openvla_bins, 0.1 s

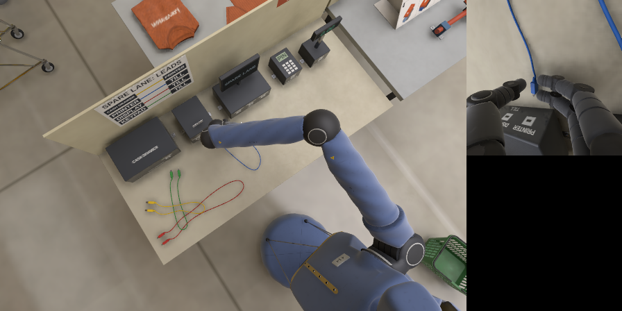R 21 -135 1352, 35 -5 93, -90 24 35, 20, tips 0 -46 177, 15 -4 168, -15 -4 167. Base. Camera 1339, 1 -17 -99

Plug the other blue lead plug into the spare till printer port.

128 127 130 128 128 128 34 128 128 128 128 128 128 128 128 128 128 128 128
